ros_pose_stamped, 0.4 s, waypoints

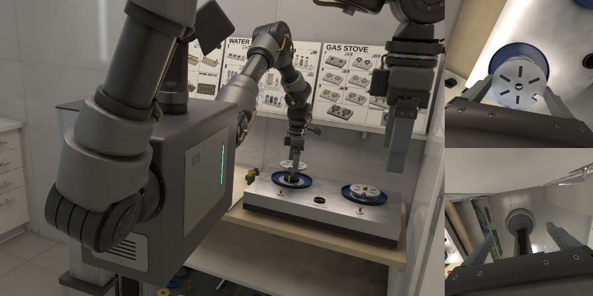R 450 -77 479, 0 0 -100, 0 -100 0, 110. L 194 721 155, 0 0 -100, 30 -95 0, 101. Base. Camera 393 -643 631, -32 90 -30, 93 36 5
right_pose: {position: {x: 0.4503, y: -0.0767, z: 0.4791}, orientation: {x: -1.000, y: 0.000, z: 0.000, w: 0.000}}
right_gripper: {position: 0.1100}
left_pose: {position: {x: 0.1940, y: 0.7205, z: 0.1551}, orientation: {x: -0.988, y: -0.153, z: 0.001, w: 0.002}}
left_gripper: {position: 0.1014}
base: {forward: 0.0000, left: 0.0000, turn_left: 0.000}

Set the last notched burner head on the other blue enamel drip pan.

right_pose: {position: {x: 0.4502, y: -0.0762, z: 0.4792}, orientation: {x: -1.000, y: 0.000, z: 0.000, w: 0.000}}
left_pose: {position: {x: 0.1940, y: 0.7211, z: 0.1200}, orientation: {x: -0.988, y: -0.153, z: 0.000, w: 0.002}}
left_gripper: {position: 0.0915}
base: {forward: 0.0002, left: 0.0000, turn_left: 0.000}
